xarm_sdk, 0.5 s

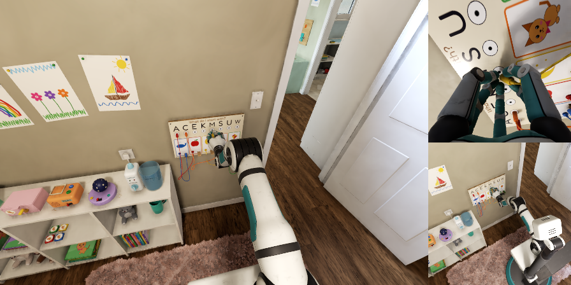R 921 -15 975, 100 0 0, 0 95 -31, 21, tips 0 -15 146, 22 -7 146, 16 23 147, -6 10 147, -8 -3 149. Base. Head -12 40. Camera 25 169 1668, 75 -16 -64, -21 -98 0
arm.set_servo_cartesian([921.2, -14.7, 974.5, -90.1, 72.0, -90.1])
arm.set_gripper_position(110)
arm.move_thumb(0.0, -15.1, 146.4)
arm.move_index(21.8, -7.4, 146.3)
arm.move_middle(15.9, 22.6, 146.9)
arm.move_ring(-6.2, 10.4, 146.9)
arm.move_little(-8.3, -3.2, 149.3)
base.move(0.0, 0.0, 0.0)
head.move(-11.9, 40.0)

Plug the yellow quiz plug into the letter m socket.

arm.set_servo_cartesian([921.3, -14.8, 974.4, -90.1, 72.0, -90.1])
arm.set_gripper_position(0)
arm.move_thumb(0.0, -11.3, 143.8)
arm.move_index(15.5, -5.0, 143.7)
arm.move_middle(11.3, 15.7, 143.9)
arm.move_ring(-1.7, 3.4, 142.6)
arm.move_little(-2.0, -0.1, 142.1)
